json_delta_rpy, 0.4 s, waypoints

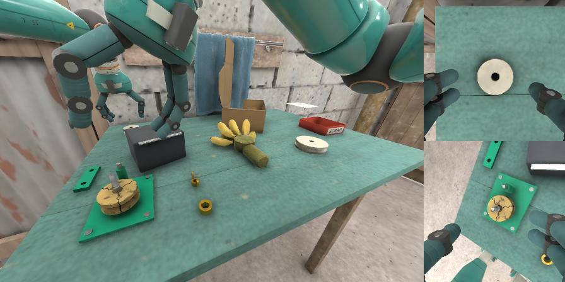R 383 33 147, 6 47 -88, 52 -77 -38, 74, tips 0 -46 145, 12 45 147, -12 45 147. L 726 136 73, 36 2 -93, 5 -100 0, 76, tips 0 47 146, 12 -46 147, -12 -46 146. Base. Head -15 26. Camera 186 -24 203, 87 -24 -43, -26 -97 0

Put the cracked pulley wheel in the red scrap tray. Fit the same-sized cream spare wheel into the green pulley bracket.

{"right": {"position": {"x": -11.8, "y": 28.5, "z": -21.5}, "rotation": {"roll": -13.1, "pitch": -9.7, "yaw": 8.6}, "grip": 0.59, "thumb": {"thumb_x": 0.0, "thumb_y": -0.6, "thumb_z": 0.0}, "index": {"index_x": 0.0, "index_y": 0.4, "index_z": 0.0}, "middle": {"middle_x": 0.0, "middle_y": 0.4, "middle_z": 0.0}}, "left": {"position": {"x": -0.2, "y": -0.1, "z": -0.3}, "grip": 0.61, "thumb": {"thumb_x": 0.0, "thumb_y": 0.2, "thumb_z": 0.0}, "index": {"index_x": 0.0, "index_y": 0.4, "index_z": 0.0}, "middle": {"middle_x": 0.0, "middle_y": 0.4, "middle_z": 0.0}}, "base": {"forward": -0.1, "left": -0.1, "turn_left": 0.0}, "head": {"pan": -0.1, "tilt": 0.0}}
